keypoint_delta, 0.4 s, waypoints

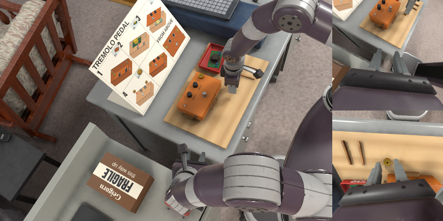R 63 1019 582, 0 100 -1, -28 -1 -96, 36. L -85 905 275, 11 73 67, 99 0 -17, 34. Base. Camera 1827, -18 88 44, 98 19 0

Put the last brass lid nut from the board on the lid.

R500524500499499497502499505 L500501499500500500500500500 B501500500
